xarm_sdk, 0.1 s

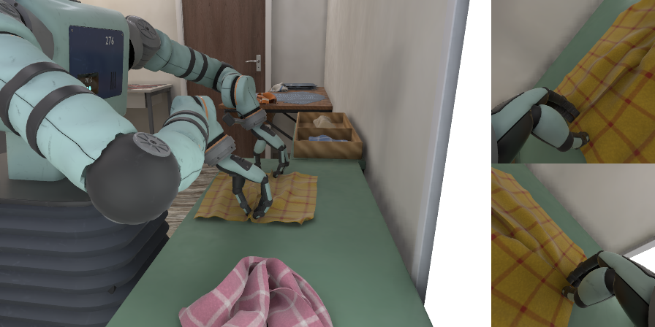R 399 -41 12, 2 0 -100, 100 -7 2, 1, tips 14 35 103, 17 48 104, 4 49 104. L 407 187 16, -14 1 -99, -99 5 14, 27, tips 12 -20 104, 18 -60 105, 4 -59 105. Base. Camera 489 -668 297, -15 95 -29, 99 15 -1
right.set_servo_cartesian([399.0, -40.5, 11.6, 179.1, -0.1, 86.0])
right.set_gripper_position(11)
right.move_thumb(13.7, 34.7, 102.6)
right.move_index(17.3, 47.7, 104.3)
right.move_middle(3.8, 48.9, 104.2)
left.set_servo_cartesian([406.9, 186.9, 16.2, 171.7, 0.3, -93.2])
left.set_gripper_position(282)
left.move_thumb(12.5, -20.3, 104.2)
left.move_index(17.6, -59.7, 105.4)
left.move_middle(3.6, -59.4, 104.8)
base.move(0.0, 0.0, 0.0)

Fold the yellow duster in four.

right.set_servo_cartesian([399.0, -40.7, 9.6, 179.2, -0.1, 85.9])
right.set_gripper_position(0)
right.move_thumb(13.7, 42.7, 99.4)
right.move_index(16.7, 40.9, 102.2)
right.move_middle(3.3, 46.7, 103.1)
left.set_servo_cartesian([407.3, 187.1, 14.5, 177.8, 0.0, -93.2])
left.set_gripper_position(244)
left.move_thumb(12.5, -23.3, 103.2)
left.move_index(17.6, -57.8, 104.4)
left.move_middle(3.6, -58.5, 104.8)
base.move(0.0, -0.1, 0.0)
